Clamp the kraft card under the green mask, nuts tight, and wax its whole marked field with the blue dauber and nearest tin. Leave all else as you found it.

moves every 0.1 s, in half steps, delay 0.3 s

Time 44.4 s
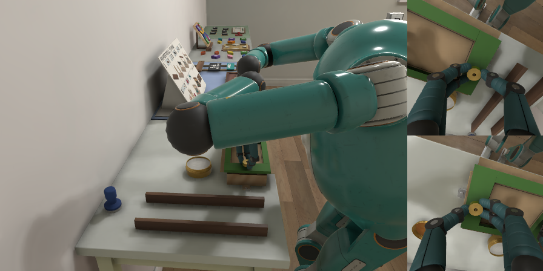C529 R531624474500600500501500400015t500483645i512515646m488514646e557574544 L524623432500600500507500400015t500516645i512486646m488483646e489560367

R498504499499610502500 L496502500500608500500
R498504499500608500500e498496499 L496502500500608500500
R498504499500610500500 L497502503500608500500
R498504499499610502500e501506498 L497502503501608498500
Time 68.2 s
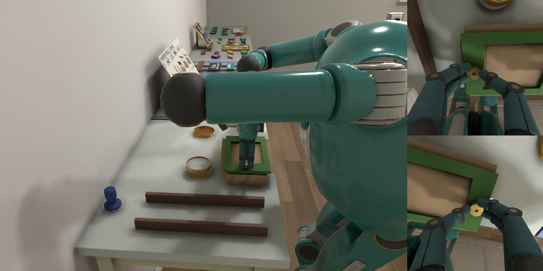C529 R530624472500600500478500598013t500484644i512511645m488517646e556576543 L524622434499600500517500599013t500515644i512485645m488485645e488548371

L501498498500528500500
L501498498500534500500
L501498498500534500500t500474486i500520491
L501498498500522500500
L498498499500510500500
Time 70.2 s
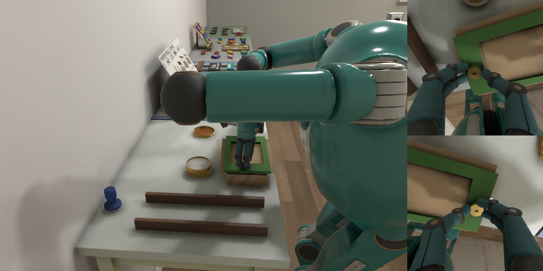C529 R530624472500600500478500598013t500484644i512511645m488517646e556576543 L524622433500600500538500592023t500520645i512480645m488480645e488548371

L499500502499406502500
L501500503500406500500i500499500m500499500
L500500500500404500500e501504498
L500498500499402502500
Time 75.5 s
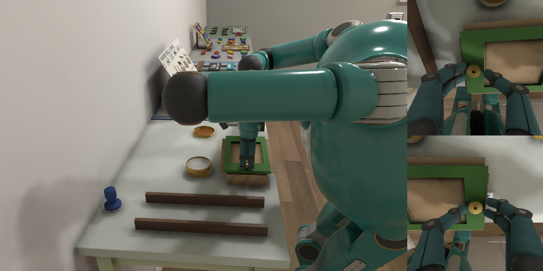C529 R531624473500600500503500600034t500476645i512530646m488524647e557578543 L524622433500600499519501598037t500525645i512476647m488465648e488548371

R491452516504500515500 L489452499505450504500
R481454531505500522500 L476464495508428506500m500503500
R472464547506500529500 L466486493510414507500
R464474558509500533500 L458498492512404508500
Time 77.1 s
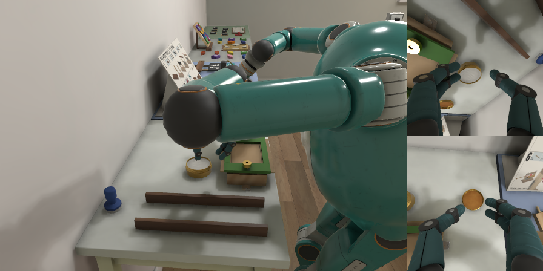C529 R509605507438577514507488599036t500473645i512526646m488526647e585562562 L494613428472595513421485440054t500536645i512465647m488465646e491549350

R500502500500500500500 L458504492539408496500
L455500493541408497500
L455500493541408497500
L455502493544410496500
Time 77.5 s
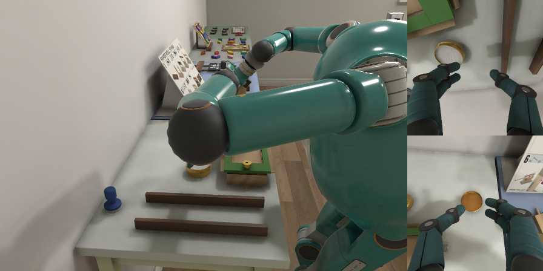C529 R508605507438577514507488599036t500473645i512526646m488526647e585562562 L485613427465592516479509403054t500536645i512465647m488465646e493553344

L455502493547412493500e512526479
L455502493550414492500e513526477
L455502493552414493500e514532480
L455502493552414491500e515536482
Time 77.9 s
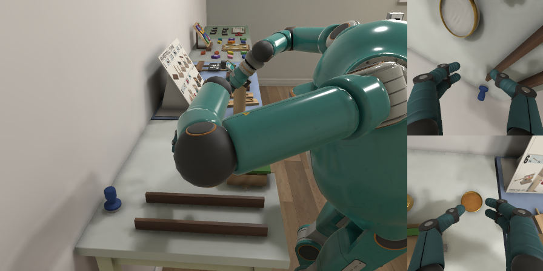C529 R508605507437577514507488599036t500473645i512526646m488526647e585562562 L475613425456588519542539418054t500536645i512465647m488465646e496560340

L455502493554414492500
L455502493555416490500
L455502493556418488500
L455502493560420488500
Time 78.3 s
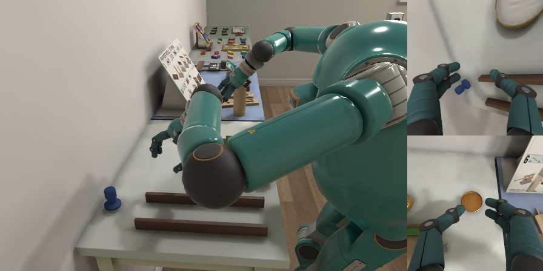C529 R508605507437577514507488599036t500473645i512526646m488526647e585562562 L465613424448583522580556478054t500536645i512465647m488465646e499567336

L455502493563422487500e520544489
L457502493563426487500e520544494
L458500492560428488500e520548500
L463502494552438491500e519548507
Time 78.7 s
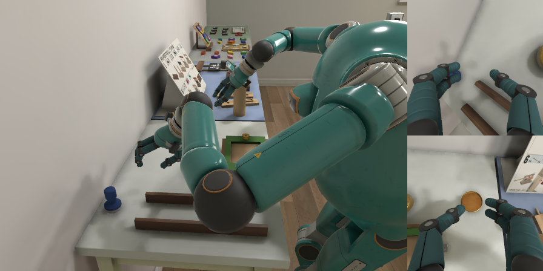C529 R508605507437577514507488599036t500473645i512526646m488526647e585562562 L455614422442577526577541549054t500536645i512465647m488465646e503577334

L471502496541450492500e516540509
L481500498529466494500e509526509
L488502497517478497500
L494500499507490499500
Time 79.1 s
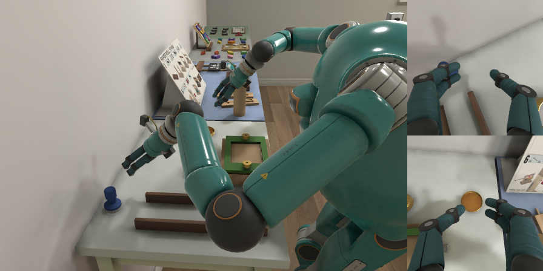C529 R508605507437577514507488599036t500473645i512526646m488526647e585562562 L447613421436572527546509588054t500536645i512465647m488465646e506586335

L499498502
hold
hold
B499500501
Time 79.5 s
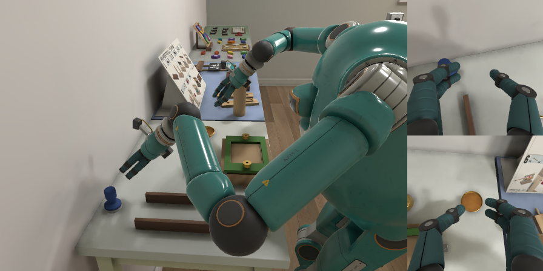C529 R508605507437577514507488599036t500473645i512526646m488526647e585562562 L445614420434571526537500593054t500536645i512465647m488465646e507589336

B491501505
B477503512
B461505519
B451506524
B448507526
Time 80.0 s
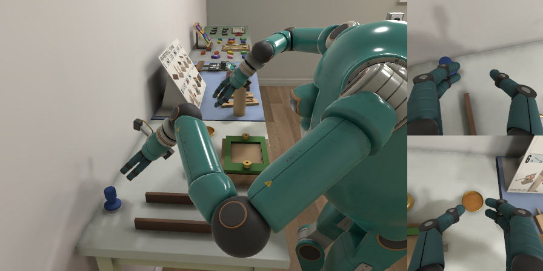C529 R510606504438577513505488599036t500473645i512526646m488526647e587562560 L448614417434571525536501593054t500536645i512465647m488465646e512589333

B452506524
B463505519
B478503511
hold
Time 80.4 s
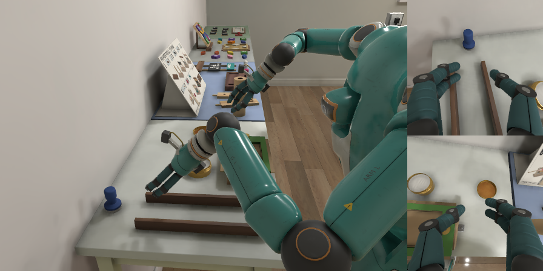C529 R525605488436577508498488599036t500473645i512526646m488526647e596562550 L470613396432571520529500596054t500536645i512465647m488465646e539589318

hold
hold
hold
hold
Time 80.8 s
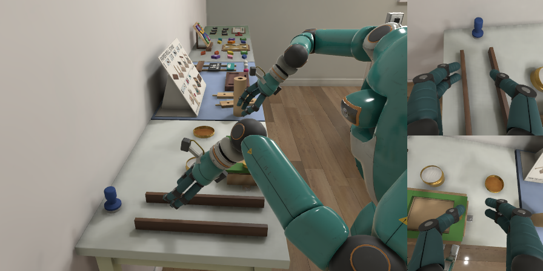C529 R529605484436577507496488599036t500473645i512526646m488526647e599562547 L475614391432571519527500596054t500536645i512465647m488465646e546589314

hold
hold
hold
hold
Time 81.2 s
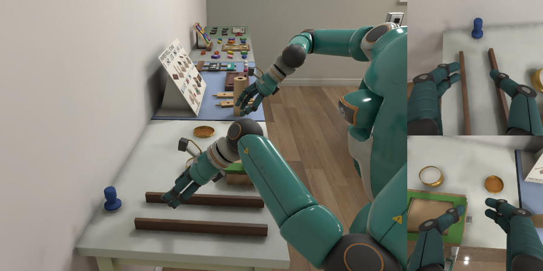C529 R529605484436577507496488599036t500473645i512526646m488526647e599562548 L475613391432571519527501596054t500536645i512465647m488465646e545589314

L490500502
L477500507
L456500515
L435502521
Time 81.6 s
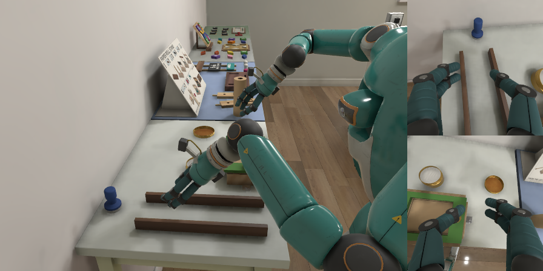C529 R529605484436577507496488599036t500473645i512526646m488526647e599562547 L474614391432571519527501596054t500536645i512465647m488465646e545589315

L418502526
L410500529e463484556
L415500527e464480554
L426498521
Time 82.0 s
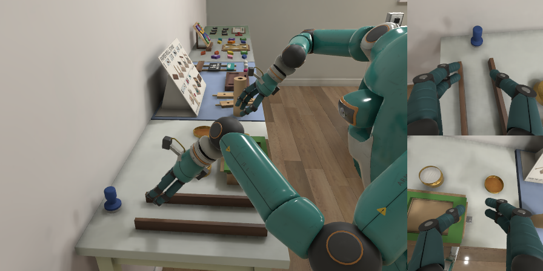C529 R529605484436577507496488599036t500473645i512526646m488526647e599562547 L461614395432571519527500596054t500536645i512465647m488465646e540588323

L449502516
L468498512
L487500505
L496498500
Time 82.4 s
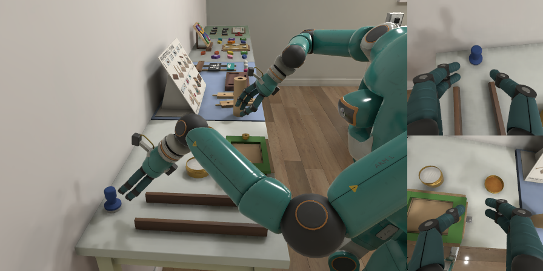C529 R528605484436577507496488599036t500473645i512526646m488526647e599562547 L445614400432571519527500596054t500536645i512465647m488465646e534585334

hold
hold
hold
L490508502
L480516506t500495500i500503500m500503500
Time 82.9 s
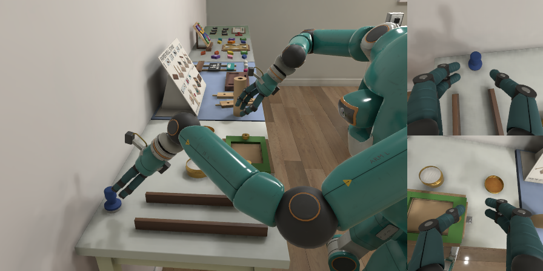C529 R529605484436577507496488599036t500473645i512526646m488526647e599562547 L444613401432571519527500596054t500536645i512465647m488465646e533584335

L471524511t500498500i500502500m500502500
L466526511t500494499i500505499m500505499
L469526510t500501500i500501500m500501500
L474522508
